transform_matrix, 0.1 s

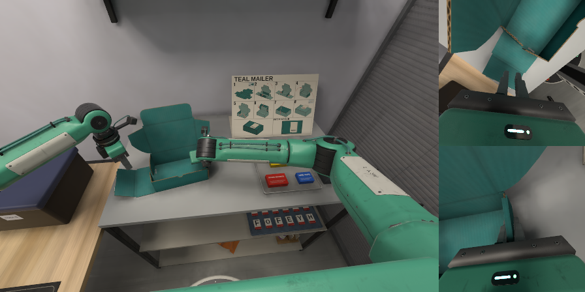R 641 18 24, 53 12 -84, 19 -98 -2, 9. L 563 290 117, -3 -8 -100, -82 -57 7, 15. Base. Head -6 46. Camera 134 -7 625, 69 -7 -72, -10 -100 0
right matrix: 0.828 0.191 0.528 0.641 0.150 -0.981 0.120 0.018 0.541 -0.020 -0.841 0.024; gripper: 0.009
left matrix: 0.573 -0.819 -0.032 0.563 -0.818 -0.569 -0.082 0.290 0.049 0.073 -0.996 0.117; gripper: 0.015
base: 0.000 0.000 0.000
head: -0.100 0.799

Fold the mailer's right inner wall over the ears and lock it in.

right matrix: 0.814 0.188 0.549 0.642 0.139 -0.982 0.131 0.018 0.564 -0.030 -0.825 0.019; gripper: 0.008
left matrix: 0.701 -0.712 -0.037 0.561 -0.712 -0.695 -0.105 0.317 0.049 0.099 -0.994 0.115; gripper: 0.008
head: -0.098 0.799
